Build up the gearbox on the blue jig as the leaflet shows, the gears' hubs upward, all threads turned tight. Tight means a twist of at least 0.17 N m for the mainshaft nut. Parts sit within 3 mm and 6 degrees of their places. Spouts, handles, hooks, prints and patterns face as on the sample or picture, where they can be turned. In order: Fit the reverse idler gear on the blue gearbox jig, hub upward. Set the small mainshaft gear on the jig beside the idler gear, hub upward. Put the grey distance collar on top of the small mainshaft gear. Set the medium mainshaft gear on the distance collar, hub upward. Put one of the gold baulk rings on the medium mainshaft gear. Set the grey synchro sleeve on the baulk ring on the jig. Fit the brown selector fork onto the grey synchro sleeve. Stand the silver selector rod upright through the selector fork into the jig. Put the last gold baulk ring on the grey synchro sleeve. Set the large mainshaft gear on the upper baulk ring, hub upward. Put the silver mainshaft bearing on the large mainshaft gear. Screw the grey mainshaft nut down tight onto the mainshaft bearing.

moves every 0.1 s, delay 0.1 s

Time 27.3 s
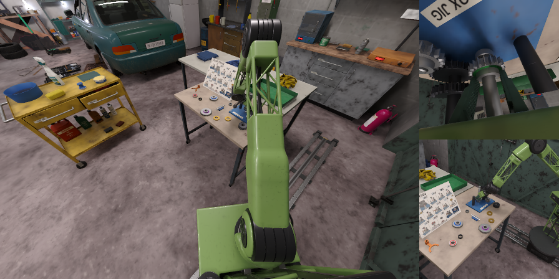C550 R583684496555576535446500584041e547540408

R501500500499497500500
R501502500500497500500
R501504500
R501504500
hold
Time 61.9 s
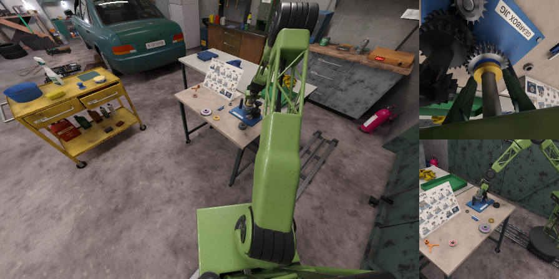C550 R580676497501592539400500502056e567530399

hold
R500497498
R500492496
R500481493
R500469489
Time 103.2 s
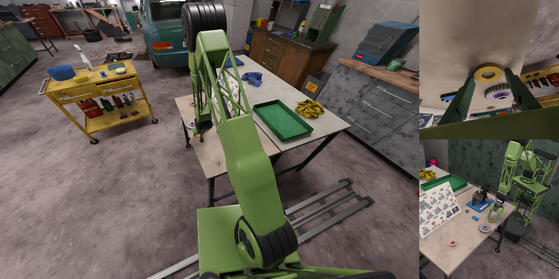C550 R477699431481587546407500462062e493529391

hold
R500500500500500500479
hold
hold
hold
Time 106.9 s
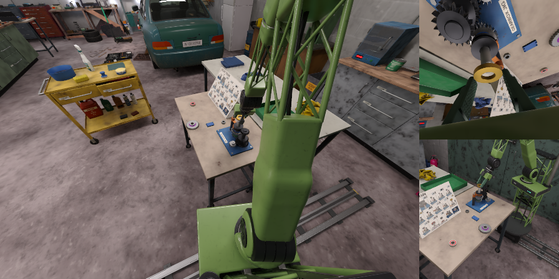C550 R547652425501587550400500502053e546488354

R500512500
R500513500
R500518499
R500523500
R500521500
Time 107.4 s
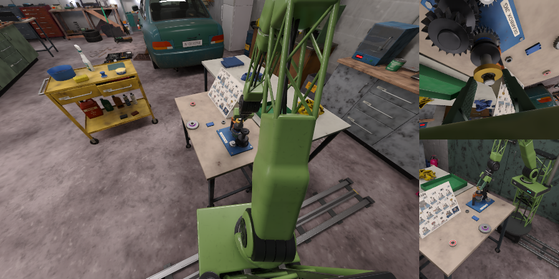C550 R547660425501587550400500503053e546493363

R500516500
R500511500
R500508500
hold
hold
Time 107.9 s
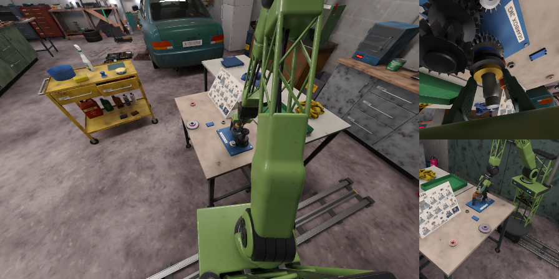C550 R547668425501586550400500503053e546500371

R500501500499500500510
R500501500499500500506
hold
hold
R500500500
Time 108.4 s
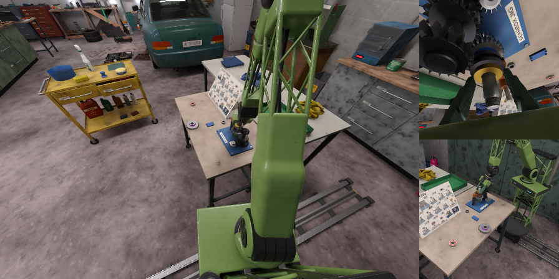C550 R547668425501587550400500503059e546500371

R499495497
R499488493
R498477487
R496469482500499500500
R489465482500497500500
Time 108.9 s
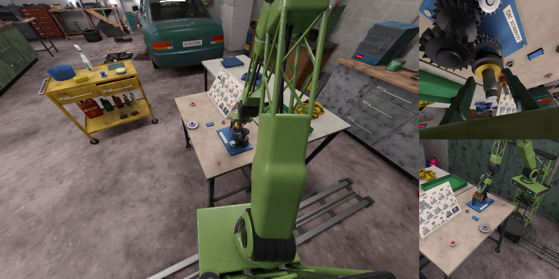C550 R547663422501587550400500503059e546495365

R481468486500496500500
R470481496500495500500
R462495505500493500492
R457509514499492500500
R455517519500492500500
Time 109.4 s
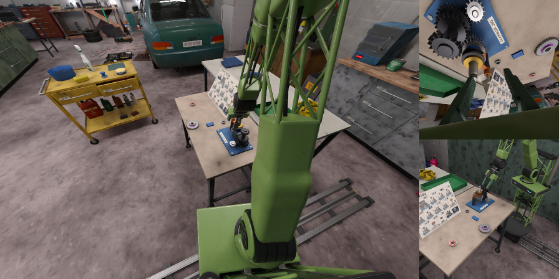C550 R532651418497587550400500493056e536487352

R454521522500492500500
R455523522500493500500
R456523522500493501500
R455523523501493501500
R456523523501493500500
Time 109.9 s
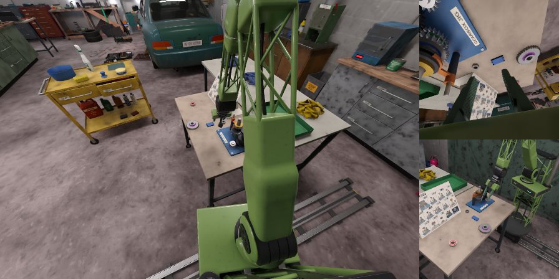C550 R508662430490587548402500479051e520498367

R456524521500494500500
R456524522500494500500
R456523522500494501500
R456522522501494501500
R457522522501495500500
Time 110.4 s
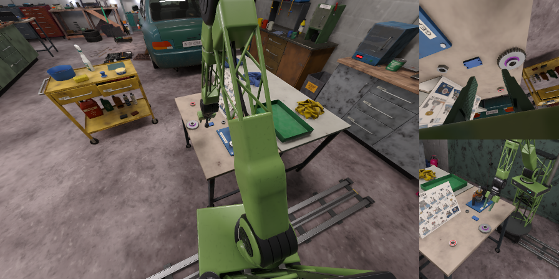C550 R486674440485587547405500469051e507509376

R459521520500495500500
R465518517500496501500
R476513513500497501500
R485508508
R493503503
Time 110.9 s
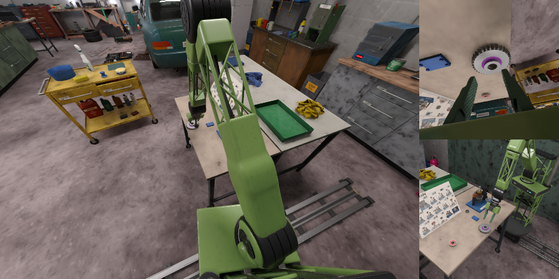C550 R466685451481587546408500461051e493522384

R498500501501500500500
hold
hold
R499503502
R498508504
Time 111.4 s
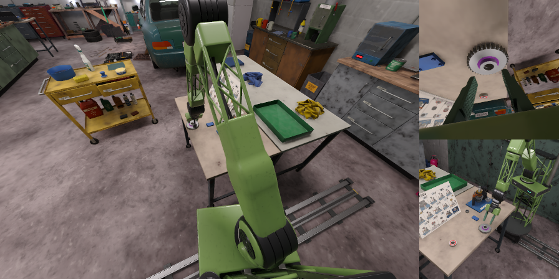C550 R465685451481587546408500461051e493523385

R497514507
R497518509
R496517509
R496514508
R498510505
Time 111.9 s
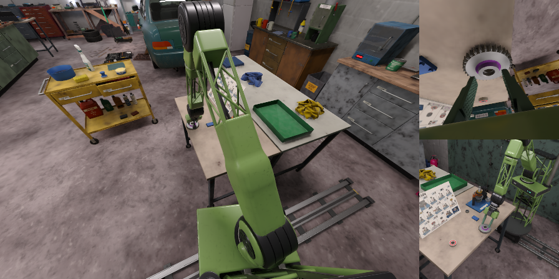C550 R463692455481587546408500461051e491529389

R499507504
R499503502
hold
R500500500500500500480
hold
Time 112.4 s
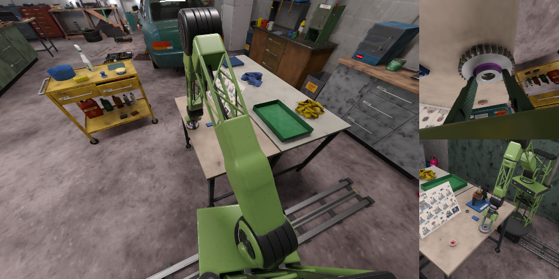C550 R462696457481587546408500461051e490532391

hold
hold
hold
hold
hold
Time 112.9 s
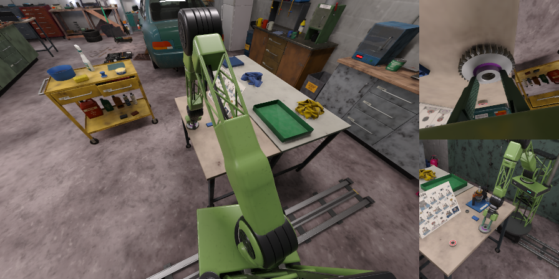C550 R462696457481587546408500461043e490532392

hold
R500495500
R501488500
R504476498
R510468496
R521464491500502500500
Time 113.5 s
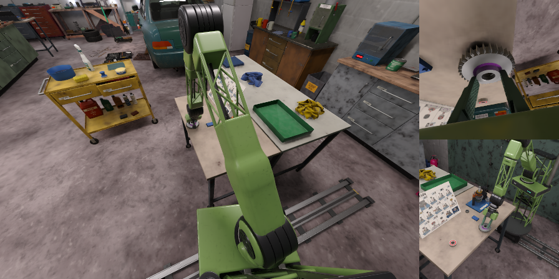C550 R463692456481587546408500461043e491529389

R532467487500504500500
R538469485501505500500
R541471485500505500500
R541471484500505500500
R542470484501505500500
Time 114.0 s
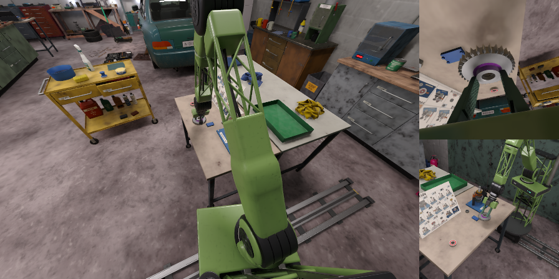C550 R480676450484587547405500468043e504513379

R541470484501506500500
R542470484500506500500
R542470484500506500500
R542470484500506500500
R541471484500506500500
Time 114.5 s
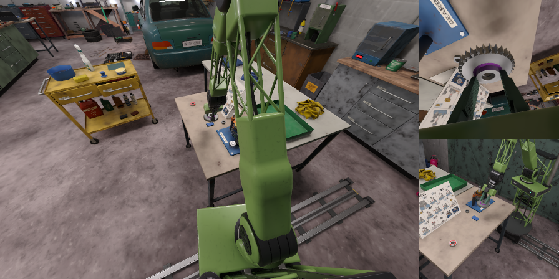C550 R504659441490587549402500479043e522497365

R542471484500506500500
R543472484501507500500
R544474483501507500500
R546481482500508500500
R547488482500508500500
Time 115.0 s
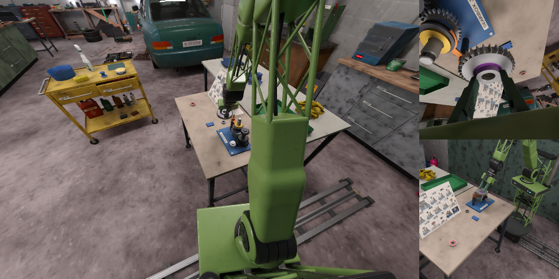C550 R527646432495587550400500491043e536486351

R543496484500508500500
R537502486500507500500
R526504490500505500500
R516502493
R507500496500501500500
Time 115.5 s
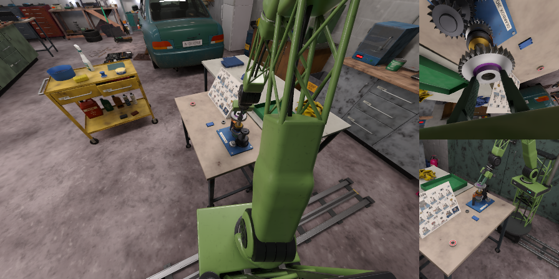C550 R545646426501587550400500502043e544485349

hold
R500498500
hold
hold
R500500499501500500500
R500504499
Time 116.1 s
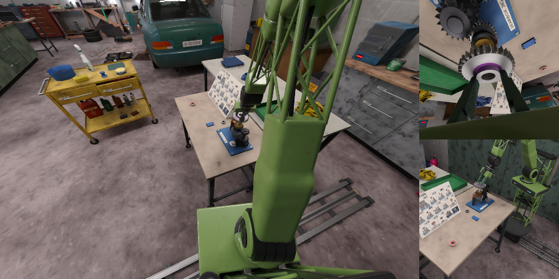C550 R547647425501587550400500503043e546485349

R500507500
R500508500
R500509499
R500509499
R500511499
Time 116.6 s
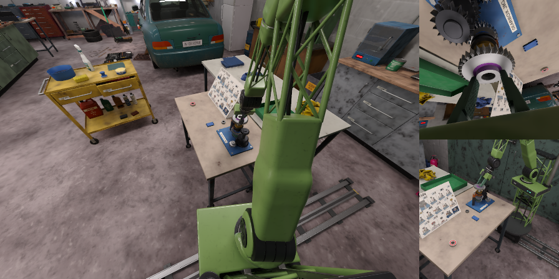C550 R547653425501586550400500503043e546489356

R500512499
R500510499
R500507499
R500505499
R500505499
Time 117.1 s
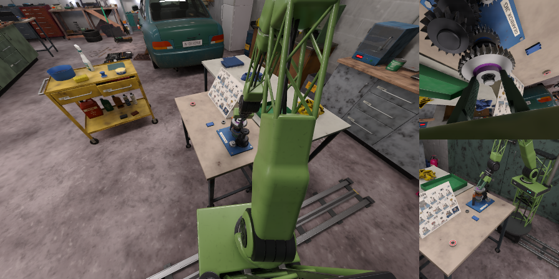C550 R547659425501586550400500503043e546493362

R500504499
R500503499
R500500499
R500499499
hold
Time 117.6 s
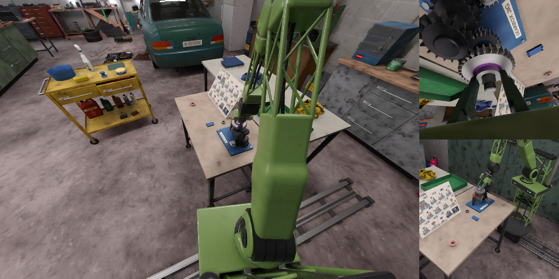C550 R547662425501586551400500503043e546495365

hold
R500497499500500500500
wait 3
R500500500500500500510
R500500500500500500506
hold
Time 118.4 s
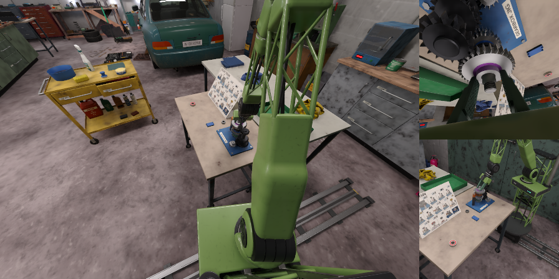C550 R547662425502586550400500503047e546495365

hold
hold
hold
hold
hold
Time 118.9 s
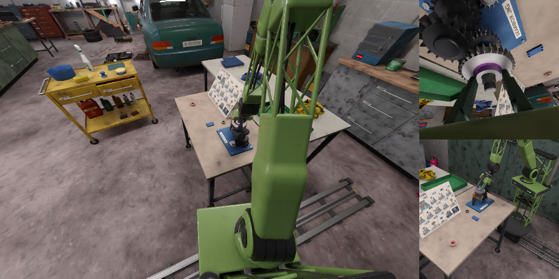C550 R547662425501586550400500503050e546495365

R500498499
R500494496
R499486492
R497476488
R493472489499499500500
R487478497498498500500
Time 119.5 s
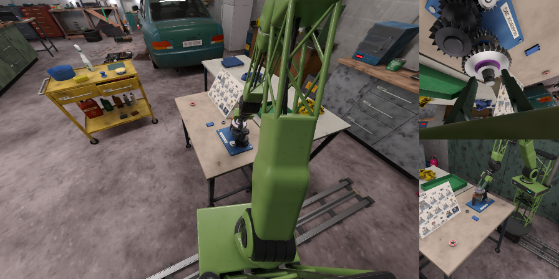C550 R547656422501586550400500503050e545490357

R481489510496497500500
R475500524495496500500
R471509533495495500500
R468515538495494500500
R467516539495494500510
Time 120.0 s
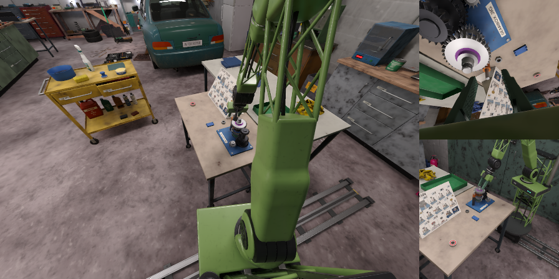C550 R534652431498590543400500495050e537491358

R467516540495495500500
R467517540495496500500
R467517540495496500500
R467516540495496499500
R467516540495496499500
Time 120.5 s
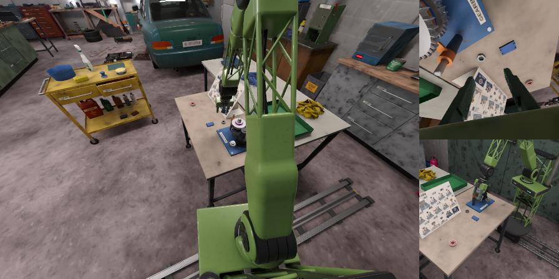C550 R518661451495594535401500487060e529501372

R467516540495496499500
R468516540495496500500
R468516540495496500500
R468516539495497499500
R467516539495497499500
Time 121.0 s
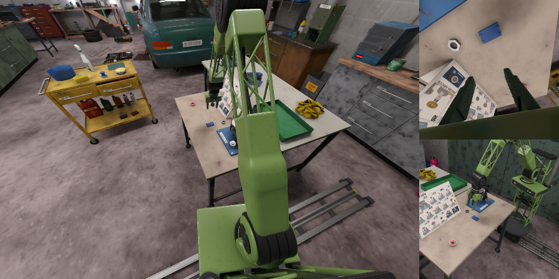C550 R500669472495597524402499480060e518517387

R468516540495497499500
R469516540496497499500
R468517540496497499500
R469516540495497499500
R469516540495498499500
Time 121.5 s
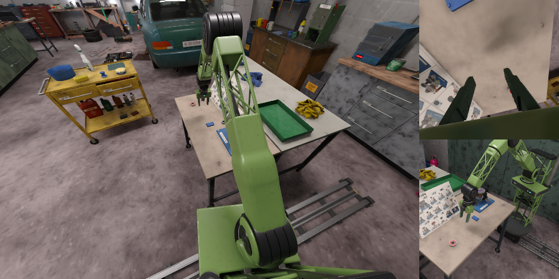C550 R481679496496599513403500474060e505543405

R468517540496498499500
R468517540496498498500
R470516539496498498500
R472515535496498499500
R477512529497498499500
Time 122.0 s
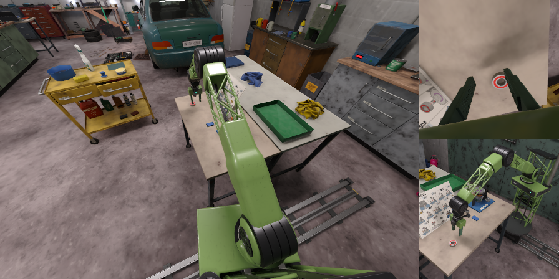C550 R464687517499600503404500470060e495574418

R484508521498499499500
R491504512499499500500
R497501505
hold
hold
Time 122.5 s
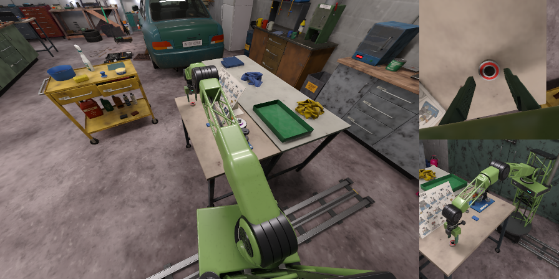C550 R458691525500600500405500469060e492587422

R500506500
R500513501
R500520501
R500521500
R500518499
